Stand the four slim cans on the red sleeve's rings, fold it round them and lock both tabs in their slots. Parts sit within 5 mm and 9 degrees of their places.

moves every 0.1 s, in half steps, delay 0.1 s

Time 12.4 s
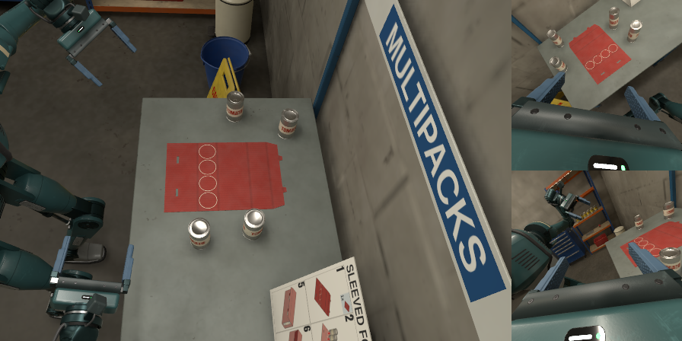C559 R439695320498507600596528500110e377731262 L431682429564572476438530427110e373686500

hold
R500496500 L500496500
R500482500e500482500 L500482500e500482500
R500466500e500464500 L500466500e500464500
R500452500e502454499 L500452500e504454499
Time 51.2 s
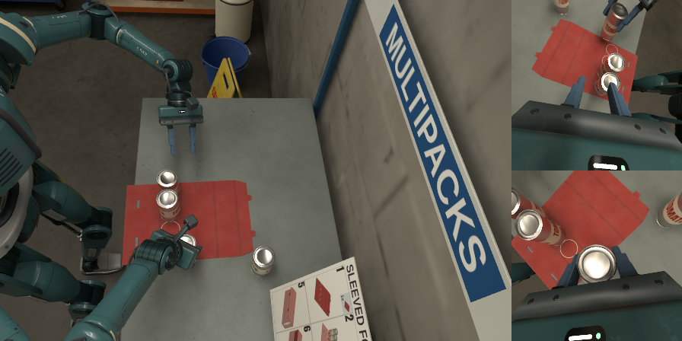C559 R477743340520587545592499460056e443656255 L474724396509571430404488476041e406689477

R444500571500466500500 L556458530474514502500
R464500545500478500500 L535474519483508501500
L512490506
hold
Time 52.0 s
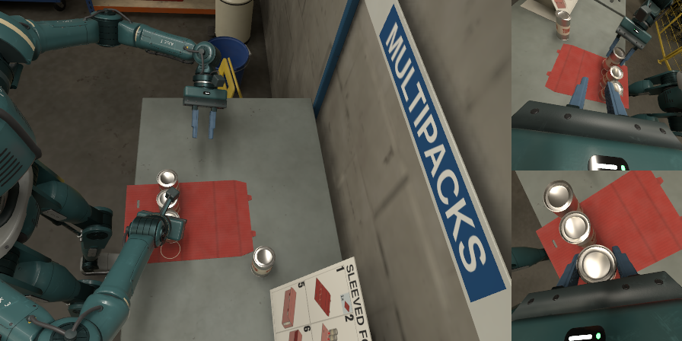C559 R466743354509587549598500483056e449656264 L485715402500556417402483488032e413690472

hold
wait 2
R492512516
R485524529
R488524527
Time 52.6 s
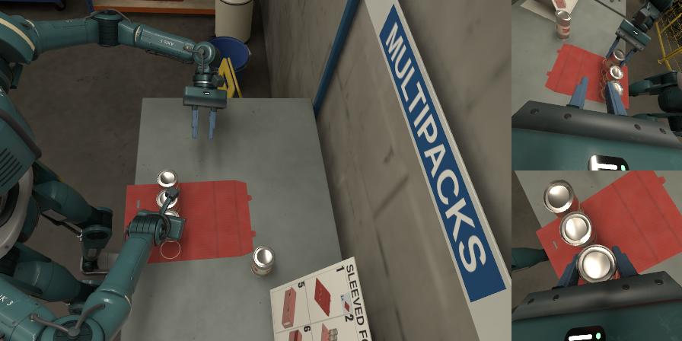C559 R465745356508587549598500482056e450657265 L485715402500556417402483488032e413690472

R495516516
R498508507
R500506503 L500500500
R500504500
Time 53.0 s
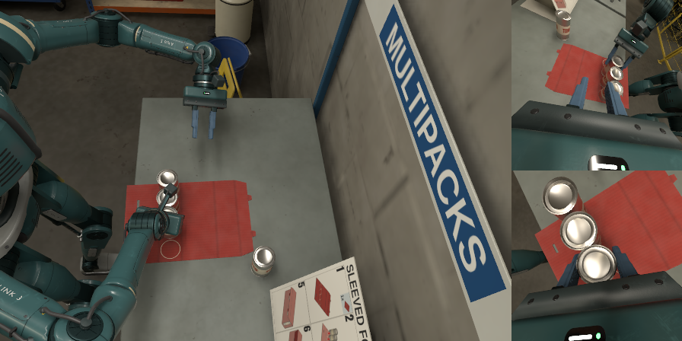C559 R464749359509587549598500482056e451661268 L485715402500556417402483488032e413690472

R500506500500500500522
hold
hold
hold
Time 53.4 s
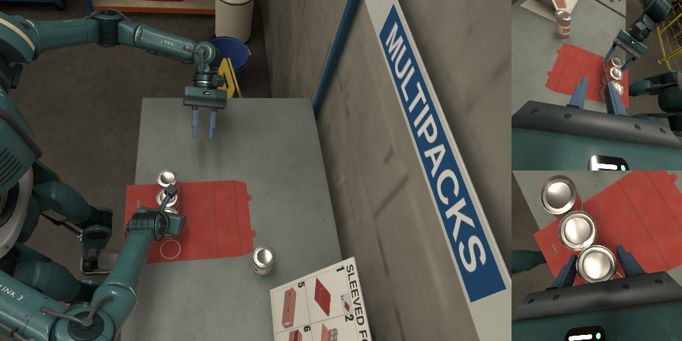C559 R464750359509586549598500482073e451662269 L485715403500556417402483488032e413690472

hold
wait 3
R499496496
R497470482500502500500
R497442467500508500503e481460459
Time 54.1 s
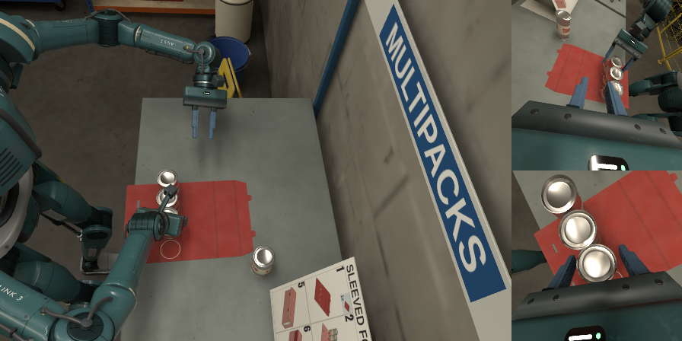C559 R464749359509587549598500482078e451662268 L485716403500556417402483488032e413690472

R507432459500512500500e473452452
R523442457500516500500e474458460
R551464461500526500500
R576484464500534500500
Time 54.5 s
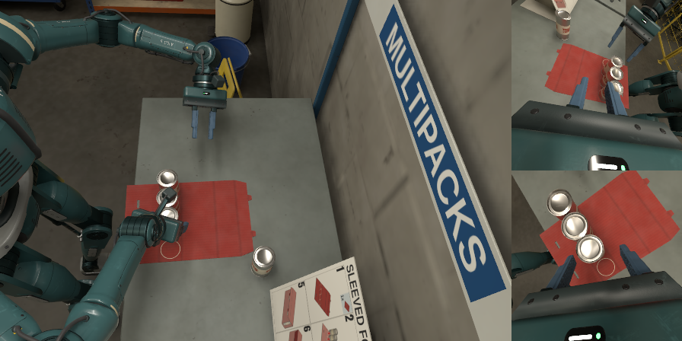C559 R467736350514586548596500472081e446653259 L485716402500556417402483488032e413690472

R590498466500536500500
R593500466500538500504
R596500467500538500500e506500508
R594500465500538500504e511496517
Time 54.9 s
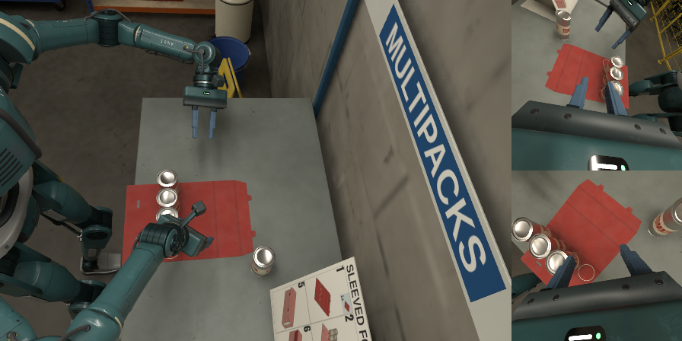C559 R486735343527586543585500447085e445653257 L485715402500556417402483488032e413690472

R593500466500538500500
R593500466500538500500
R593498466500536500500
R591500465500536500504
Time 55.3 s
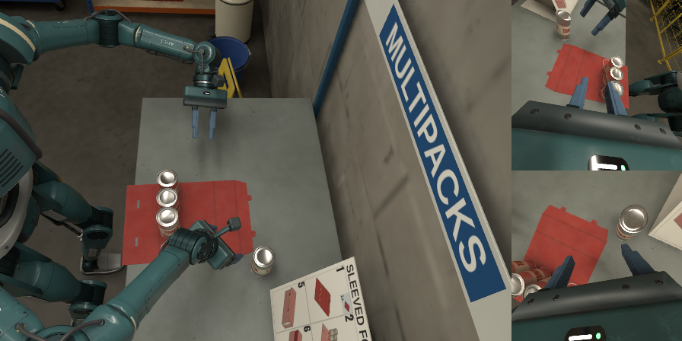C559 R506735336537587534567501426086e447654261 L485715402500556417402483488032e413690472

R591500465499538498500
R587498466499536498500
R554498478499522498500
R519500493500508500500
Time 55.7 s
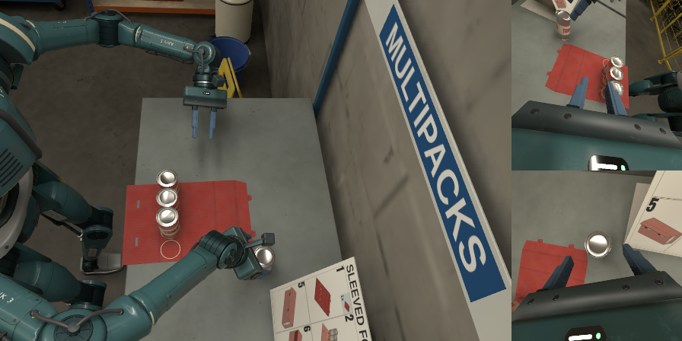C559 R523735329544587524548500412090e451656267 L485715402500556417402483488032e413690472

hold
hold
R509528508499500498497e510508520
R518554517
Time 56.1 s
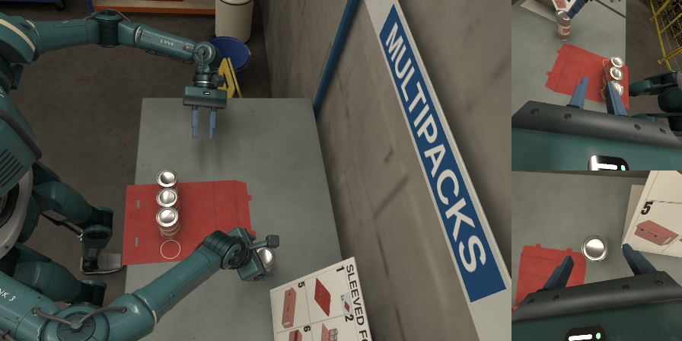C559 R526735329545587523544500410090e451657268 L485715402500556417402483488032e413690472

R523566520500500500487
R527558515
R520542510
R512524506
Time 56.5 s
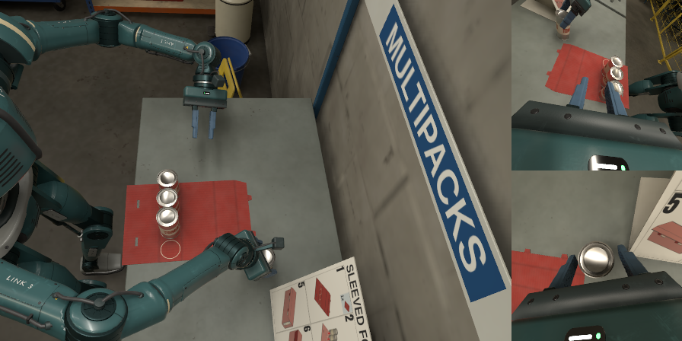C559 R530748332545587522544500410074e454664276 L485716402500556417402483488032e413690472

R507510502
hold
hold
R500498500500500500471
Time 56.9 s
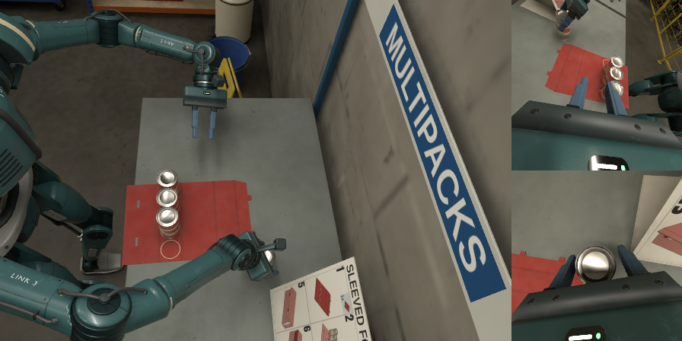C559 R532750333545587522544500410074e455667279 L485715402500556417402483488032e413690472

hold
hold
hold
hold
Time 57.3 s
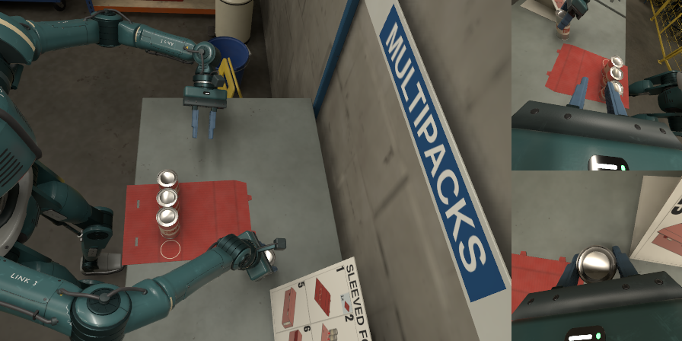C559 R532750333545587522545500410056e455667279 L485715402500556417402483488032e413690472

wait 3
R491470502500486500500
R476446506500472500500
R451450508499464498500
R425478510500464500500
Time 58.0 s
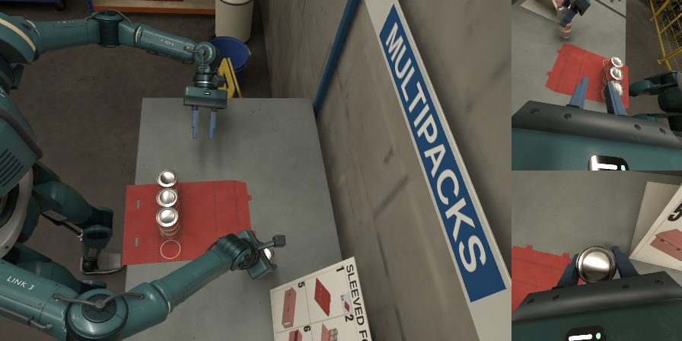C559 R529745333542587527553500415056e454664275 L485716402500556417402483488032e413690472

R410494511500464500500
R405500511500462500500e475486451
R399504510500462500500e475488454
R399504510500464500500e475492458
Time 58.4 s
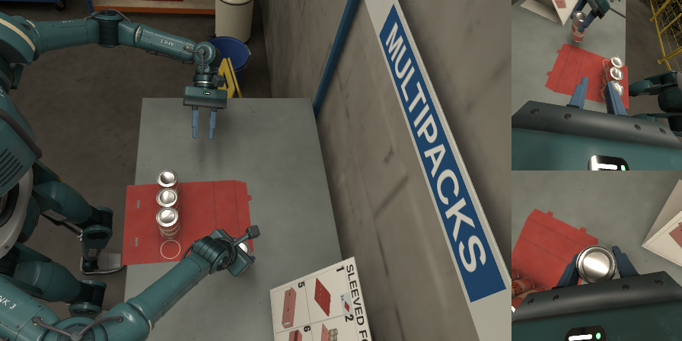C559 R512742335534587536574499432056e449661264 L485715402500556417402483488032e413689472

R399504510501464502500e475498461
R400500511501462502500e477498467
R399502510500462500500e479500473
R399504510500462500500e480498475
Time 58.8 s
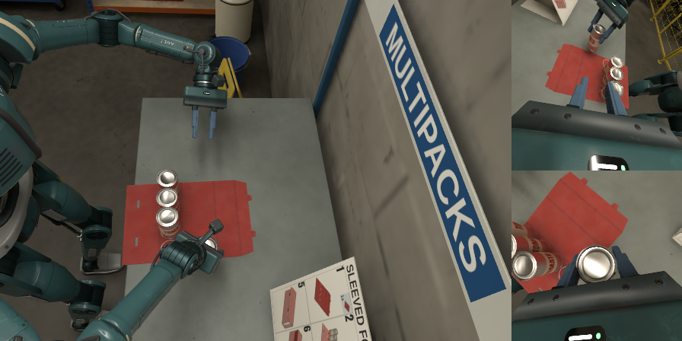C559 R490743337523587544589500454056e444659255 L485715402500556417402483488032e413690472

R399504510500464500500e482496476
R405504508500466500500e484498479
R441500505500478500500
hold
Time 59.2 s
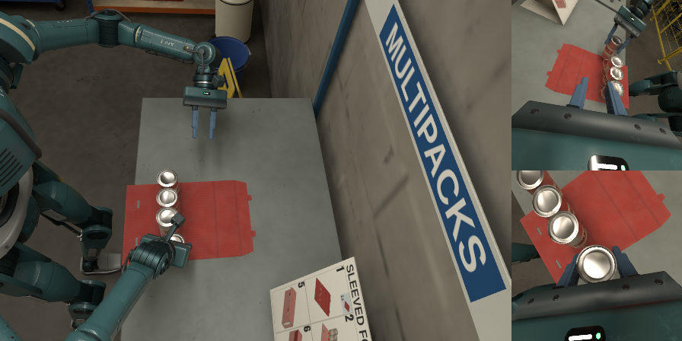C559 R471744339512587549597499477056e440659250 L485716402500556417402483488032e413690472

hold
R500500500
hold
R500500503
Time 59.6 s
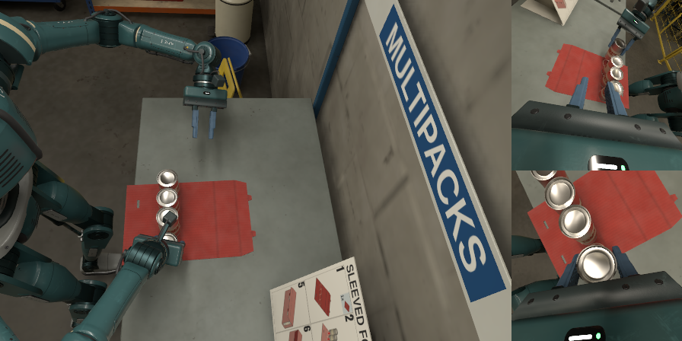C559 R467744339509587549599500483056e440659250 L485715402500556417402483488032e413690472

R498510517
R494520532
R495520529
R498514517
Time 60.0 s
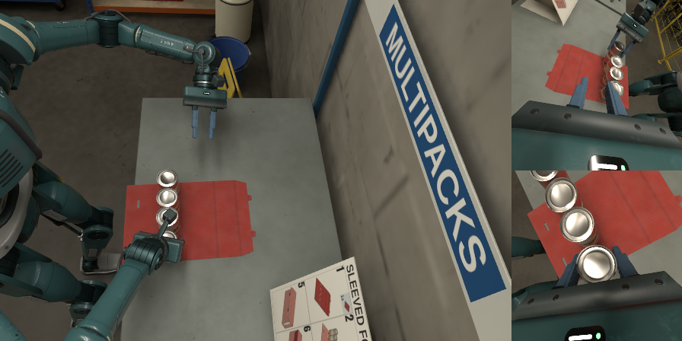C559 R466746342509587549599500483056e442661253 L485715402500556417402483488032e413690472

R501508504
R500506503
R500504500
R500504500500500500522
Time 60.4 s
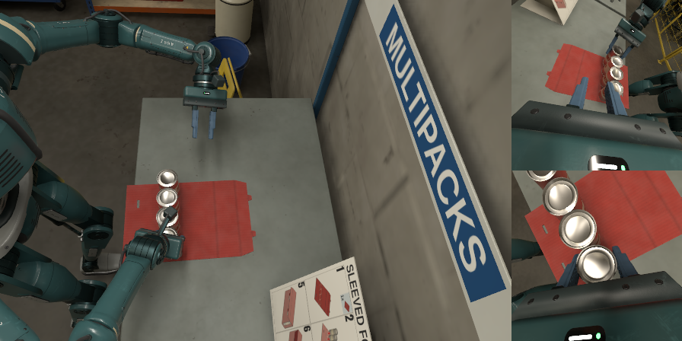C559 R466749345509587549599500483056e443663255 L485715402500556417402483488032e413690472

hold
R500502500
hold
hold
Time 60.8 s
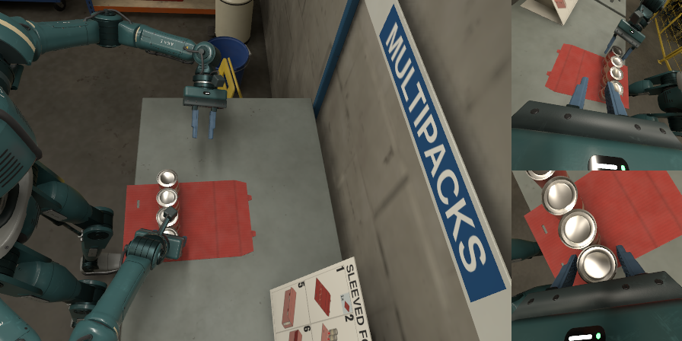C559 R466750345509587549599500483074e443663255 L485715402500556417402483488032e413690472

hold
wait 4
R500494497500500500497
R497470482500504500500
R496444468500508500500
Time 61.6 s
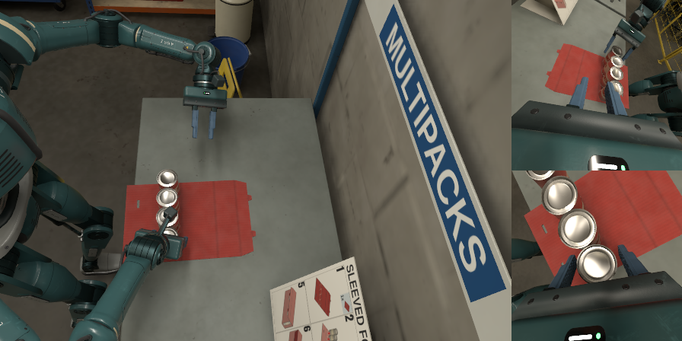C559 R466749344509587549599500483075e443663255 L485716403500556417402483488032e413690472

R500430467500512500500
R510432474500514503492e474464472
R528442491500522503500e491468492
R545452506498530501493e510472513
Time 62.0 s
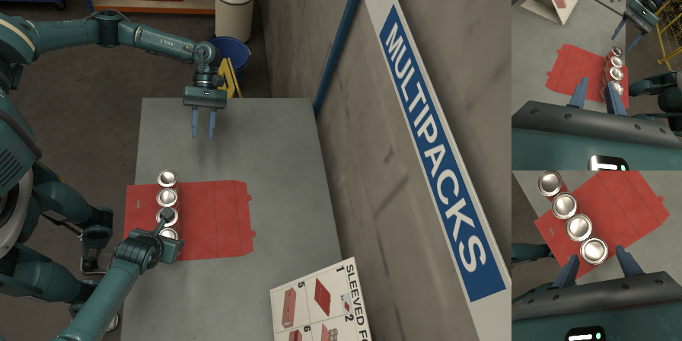C559 R467735338513587548596500473067e437656247 L485715402500556417402483488032e413690472

R559466518498536501500
R567476521498536501495
R567494524500536503500
R566510523498536501496
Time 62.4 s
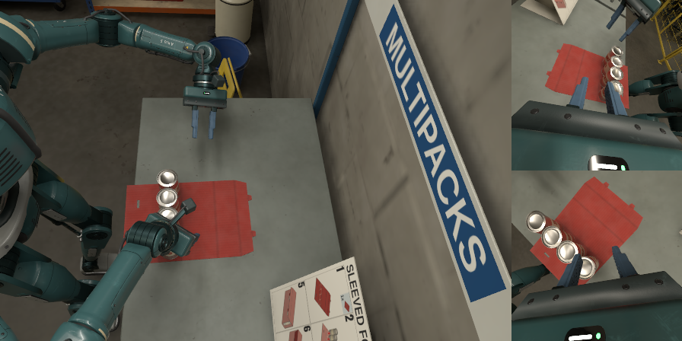C559 R480728342524587542586501450055e441652252 L485716402500556417402483488032e413690472

R559520520498536501500
R552524515500534500497
R551530514500534500500
R552536515498536501496e529518551
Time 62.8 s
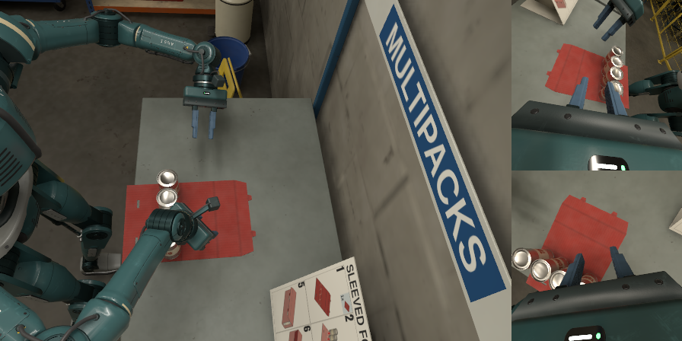C559 R492732346533588534570501429048e447655261 L485716402500556417402483488032e413690472

R555540518498536501500
R556544517498536501497
R556546517498536501500
R556546517499534498496
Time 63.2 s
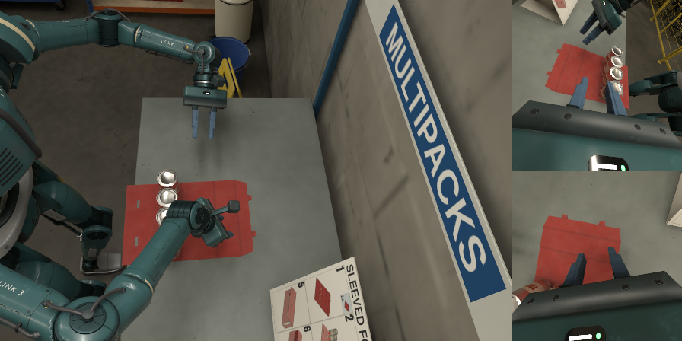C559 R504741350540589523549501413041e453661272 L485715403500556417402483488032e413690472

R556546517499534498500
R555546516498536501497
R553546517498536501500
R551544516500534500500
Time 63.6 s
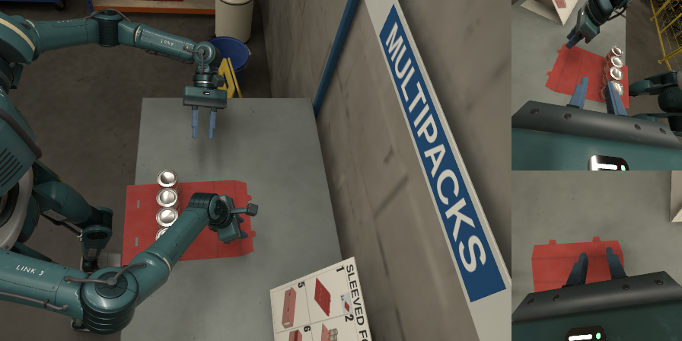C559 R515751353544589511525500403034e456669286 L485715402500556417402483488032e413690472

R533528510500520500500
hold
hold
hold
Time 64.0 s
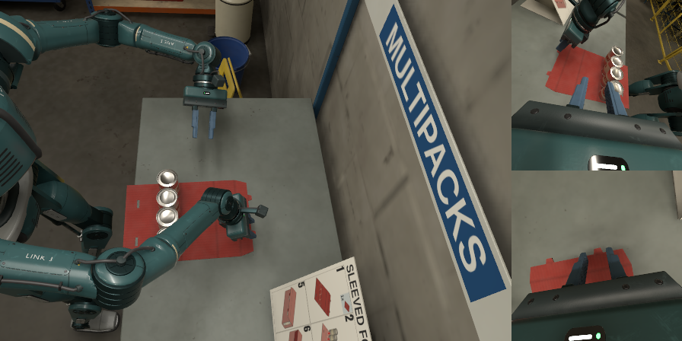C559 R521756356545589506513500401034e456675297 L485716403500556417402483488032e413690472

R510512500497500512496
R520524503497502525500
R516528505496500528497
R512526503498500524500
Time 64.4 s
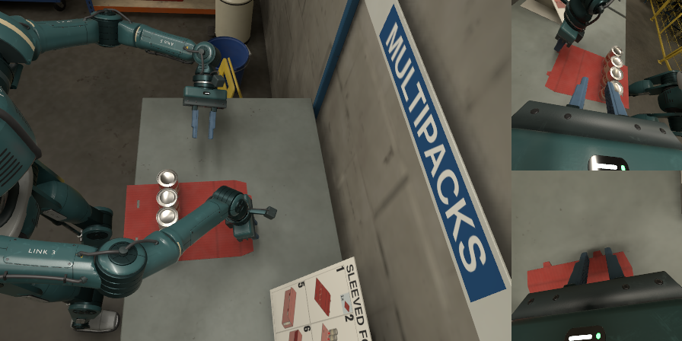C559 R524759356534594504512500401027e456677302 L485716402500556417402483488032e413690472

R508522501498500514500
R504520499
R502516499
R499512498
